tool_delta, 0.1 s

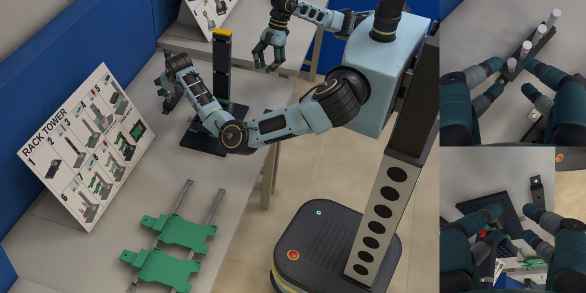R 161 963 1375, -23 93 -30, 80 0 -60, 22, tips 19 -19 131, 19 19 131, -19 20 131, -19 -20 131. L -164 1013 1318, -22 80 56, 93 -1 36, 21, tips 18 18 131, 19 -19 131, -19 -19 131, -19 19 131. Base. Camera 1117, 0 70 71, 100 0 0

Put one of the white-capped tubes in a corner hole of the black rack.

R500500500500500500501t500500500i500500500m500501500r500500500 L502500508502502499501t500500500i500500501m500500500r500501500 B500500500
